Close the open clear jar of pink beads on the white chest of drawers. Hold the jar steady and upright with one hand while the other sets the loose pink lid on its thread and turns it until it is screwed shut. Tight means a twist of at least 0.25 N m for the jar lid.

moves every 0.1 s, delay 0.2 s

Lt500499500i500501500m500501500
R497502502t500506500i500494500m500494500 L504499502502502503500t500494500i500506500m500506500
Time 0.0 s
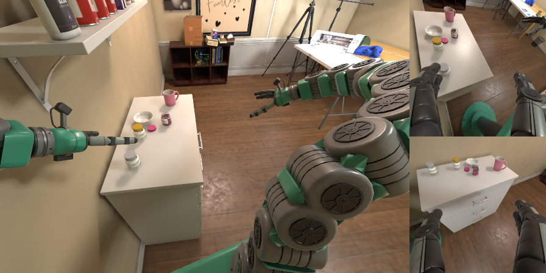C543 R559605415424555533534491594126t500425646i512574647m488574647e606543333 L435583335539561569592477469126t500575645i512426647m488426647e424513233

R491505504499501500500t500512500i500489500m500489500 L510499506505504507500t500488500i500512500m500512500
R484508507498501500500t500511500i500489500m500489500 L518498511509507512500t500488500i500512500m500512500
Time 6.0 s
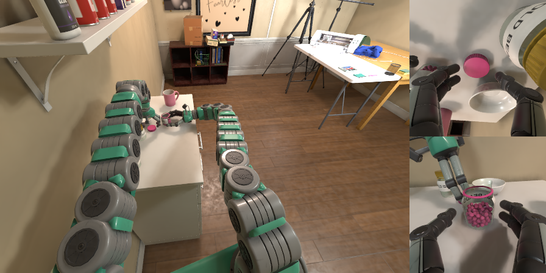C543 R445660458402517490490500599077t500452646i512547647m488547647e528628407 L420662446494597525403500477063t500541645i512460647m488460647e434584367

R497500500t500504500i500495500m500495500 Lt500486497i500511498m500511498
Rt500504500i500495500m500495500 Lt500497500i500504500m500503500
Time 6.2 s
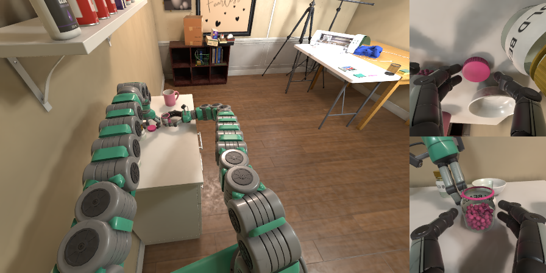C543 R444661458402517490490500599069t500457646i512543647m488543647e527628407 L421663446494597525403500477053t500535645i512465646m488465647e434585367

Rt500504500i500495500m500495500 Lt500496501i500504501m500505501
Rt500505500i500495500m500495500 Lt500495500i500504500m500503500
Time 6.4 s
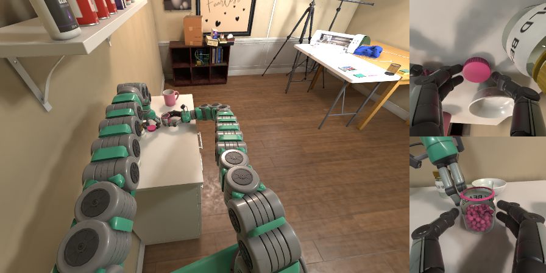C543 R444661458402517490490500599064t500459646i512540647m488540647e527628407 L421664446494597525403500477045t500531644i512467646m488469646e434585367

Rt500505500i500495500m500495500 Lt500480495i500514498m500514497
Rt500505500i500495500m500495500 Lt500469488i500524494m500523493
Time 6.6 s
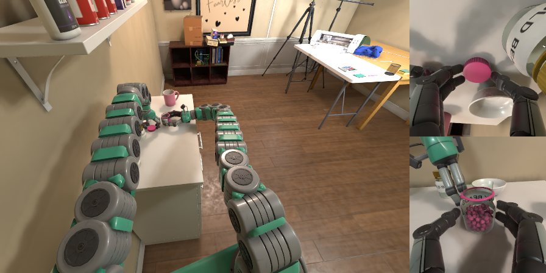C543 R444661458402517490490500599059t500461646i512538647m488538647e527628407 L421663446494597525403500477045t500531645i512467646m488470647e434585367

Rt500500499i500495500m500499500 Lt500473489m500521494
Rt500513497i500491498m500491498 Lt500476491i500523495m500519495
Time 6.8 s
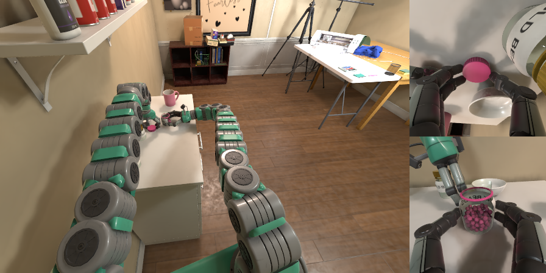C543 R444661458402517490490500599056t500463646i512536647m488536647e527628407 L421664446494597525403500477041t500528645i512467646m488472646e434585367

Rt500527493i500481496m500480496 Lt500481494i500520496m500516496
Rt500537487i500473493m500472493 Lt500484495i500517497m500513497
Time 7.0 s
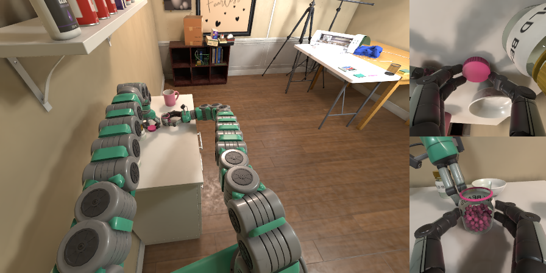C543 R444661458402517490490500599055t500463645i512535647m488535647e527628407 L421664446494597525403500477040t500527644i512467646m488472646e434585367

Ri500473493m500473493 L499500500t500486496i500515497m500511497
R502498499t500536486i500471492m500471492 L499494500t500487497i500514498m500510498
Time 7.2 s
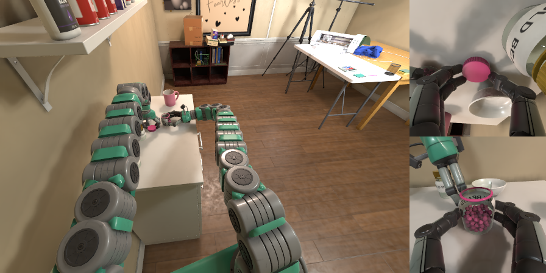C543 R444661458402517490490500599052t500465645i512534646m488535646e527628407 L421663446494597525403500477041t500528645i512467646m488472646e434585367

R504496496 L499485500t500488497i500515497
R506495491 L500475500500499500500m500509498
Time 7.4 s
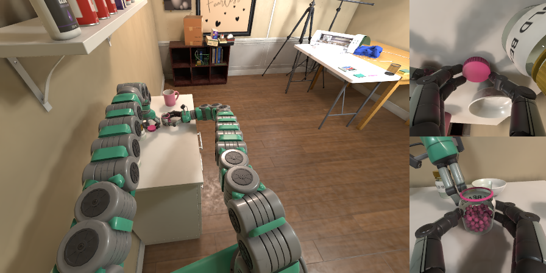C543 R444660458402517490490500599051t500465645i512534646m488534646e527627407 L420663446494597525403500477041t500528645i512467646m488472646e434584367

R508497486 L500470500500498500500i500513498
R508498481499500500500 L501467499500497500500t500488497i500512498m500508499
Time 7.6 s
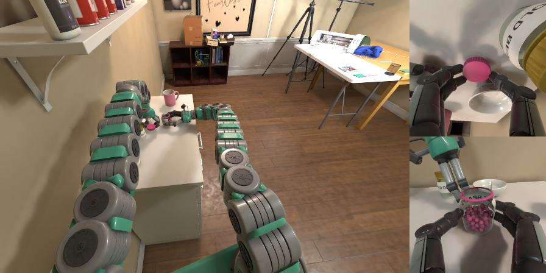C543 R445659456402517490490500599051t500466645i512534646m488534646e527623406 L420658446494597525403500477041t500529645i512468646m488472646e434582366

R507498477 L502465497500495500500t500489497m500507499e508490498
R507499475 L504464496500490500500e511490497
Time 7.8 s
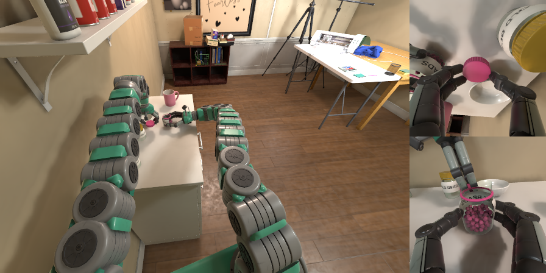C543 R447659452402517491490500600051t500466645i512534646m488535646e528618404 L420651446493597525403500475042t500529645i512468647m488472646e434579366

R504499473 L507468492499486500500t500490498i500512498e515486496
R503501473 L512473487500483501500i500511498m500507499e519476490
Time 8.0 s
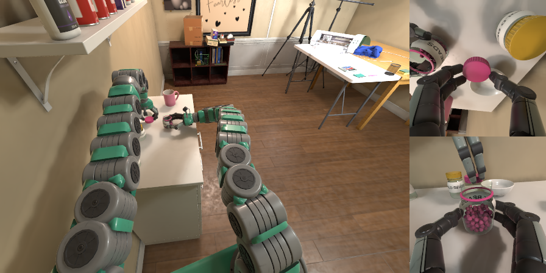C543 R448659447402517491491500600051t500466645i512534646m488535646e530612402 L421643445492596525405500469042t500529645i512468647m488472647e437576365

R502499474 L520480481500481500500m500506499e524471485
R501500473 L525489478500480500500t500490497i500510498
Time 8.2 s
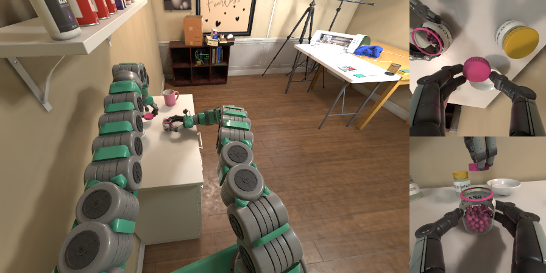C543 R449659441402517491491500600051t500466645i512534646m488535646e531608400 L423637442489596525410500457042t500529645i512468647m488472647e440571363

R501500474 L527495480500480500500t500491497m500505499
R500501477 L529502481500480500500t500491498i500509498
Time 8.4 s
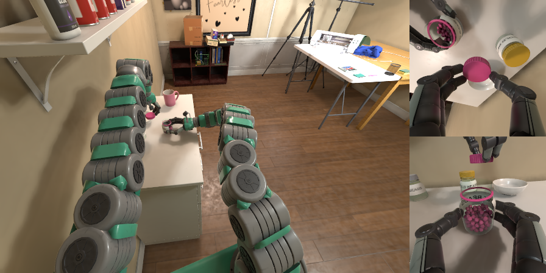C543 R449659435402517491491501600051t500466645i512534646m488534646e532605397 L428634438486596523417501445042t500529645i512468647m488472647e445565359

R499503480 L528503482500480500500
R499503487 L525507484499480500500t500489497i500511498m500506499
